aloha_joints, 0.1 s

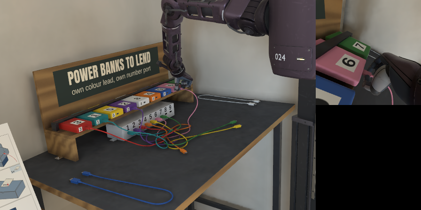R joints -49 113 -60 84 -71 20 -17, 13 -678 935, 3 -28 -96, -97 -25 4, 0, tips 14 29 90, 15 47 92, 6 38 53, -9 36 47, -18 35 43. Torso joints 752. Base. Camera 836 576 1322, -47 -84 -29, -86 51 -9
[-0.849, 1.967, -1.047, 1.464, -1.244, 0.352, -0.299, 0.01, 0.014, 0.029, 0.090, 0.015, 0.047, 0.092, 0.006, 0.038, 0.053, -0.009, 0.036, 0.047, -0.018, 0.035, 0.043, 0.752, 0.000, 0.000, 0.000]

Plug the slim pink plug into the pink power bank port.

[-0.826, 1.954, -1.042, 1.431, -1.227, 0.379, -0.340, 0.00, 0.022, 0.052, 0.075, 0.020, 0.027, 0.077, 0.006, 0.038, 0.053, -0.009, 0.036, 0.047, -0.018, 0.035, 0.043, 0.752, 0.000, 0.000, 0.000]
